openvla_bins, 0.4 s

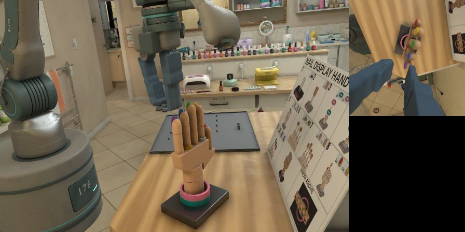R -4 -25 543, 13 94 30, 74 11 -67, 25. Camera 1291, -10 -94 -33

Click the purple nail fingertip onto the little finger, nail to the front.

74 105 168 131 126 132 246
